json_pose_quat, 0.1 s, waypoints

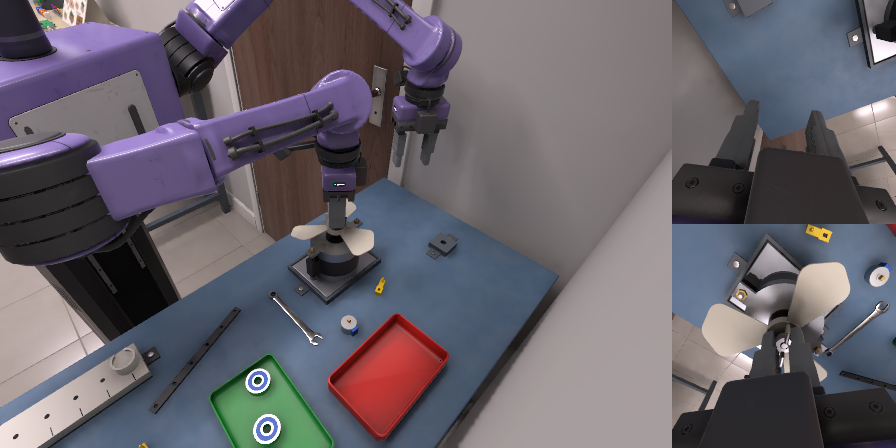R 463 132 136, 0 0 -100, 47 -88 0, 15. L 542 332 167, 0 0 -100, -85 -53 0, 49. Base. Camera 646 -289 544, -29 67 -68, 91 41 1
{"right": {"position": [0.463, 0.132, 0.136], "rotation": [0.002, -0.970, -0.242, 0.002], "gripper": 0.015}, "left": {"position": [0.542, 0.332, 0.167], "rotation": [0.000, 0.875, -0.483, 0.000], "gripper": 0.049}, "base": [0.000, 0.000, 0.000]}

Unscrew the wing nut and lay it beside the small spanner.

{"right": {"rotation": [0.002, -0.970, -0.242, 0.001], "gripper": 0.049}, "left": {"position": [0.541, 0.333, 0.168]}}
